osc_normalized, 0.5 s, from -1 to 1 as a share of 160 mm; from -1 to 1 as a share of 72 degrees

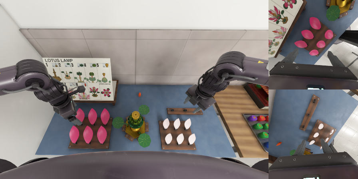R 383 -300 230, 0 0 -100, -86 -51 0, 52. L 343 296 230, 0 0 -100, -86 -51 0, 104. Base. Head 0 54. Camera 127 0 741, 58 0 -81, 0 -100 0

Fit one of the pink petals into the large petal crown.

[0.000, 0.000, 0.000, 0.000, 0.000, 0.000, 0.05, -0.224, -0.363, -0.346, 0.000, 0.003, 0.495, -0.29, 0.000, 0.000, 0.000, 0.000, 0.000]
